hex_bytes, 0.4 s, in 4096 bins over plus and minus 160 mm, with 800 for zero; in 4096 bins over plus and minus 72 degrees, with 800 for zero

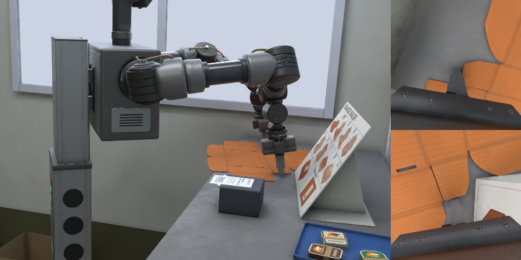R 315 486 1575, 18 98 -6, 98 -18 -1, 0. L 317 486 1977, 18 98 12, 0 12 -99, 0. Base. Camera 500, 1 22 98, 100 -4 0

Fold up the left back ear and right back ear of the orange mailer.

8618017EC800800800FFF8038547E77FF7FE7FCFFF800800800
